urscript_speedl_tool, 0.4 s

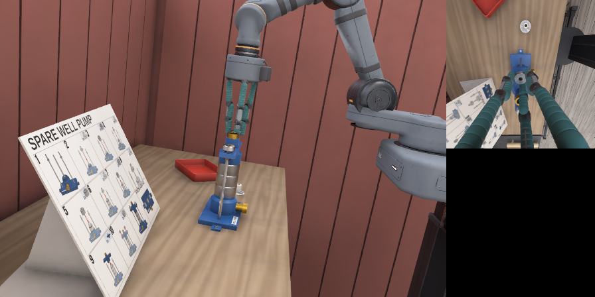R 60 185 1030, 0 100 0, 83 0 56, 28. Base. Camera 410, 3 23 97, 99 -13 0

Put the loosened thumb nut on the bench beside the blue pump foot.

speedl(in_tool([-0.004, 0.050, -0.091, 0.00, 0.00, 0.47]), a=5)
rq_move(210)
set_base([0.000, 0.000, 0.000])
